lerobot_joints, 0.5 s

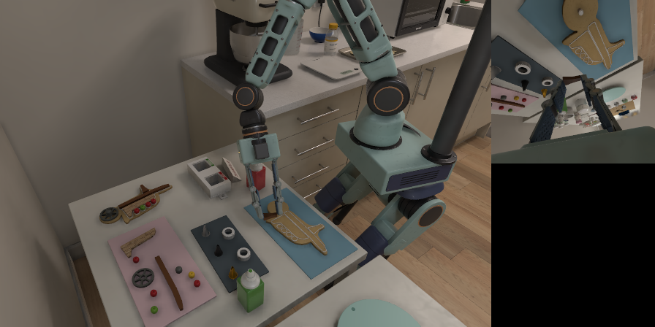R joints 30 28 33 124 32 37 -112, 413 147 96, -3 56 -83, -100 6 7, 36. Torso joints 282. Base. Camera 631 734 703, -21 -77 -60, -96 27 -1
{"j1.pos": 30.1, "j2.pos": 28.5, "j3.pos": 33.2, "j4.pos": 124.4, "j5.pos": 32.4, "j6.pos": 37.4, "j7.pos": -112.2, "grip.pos": 26, "t1.pos": 282.1, "forward.pos": 0.0, "left.pos": 0.0, "turn_left.pos": 0.0}

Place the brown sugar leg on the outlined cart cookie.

{"j1.pos": 34.0, "j2.pos": 30.6, "j3.pos": 38.3, "j4.pos": 136.4, "j5.pos": 29.8, "j6.pos": 35.8, "j7.pos": -131.5, "grip.pos": 23, "t1.pos": 282.0, "forward.pos": -0.2, "left.pos": 0.0, "turn_left.pos": 0.0}
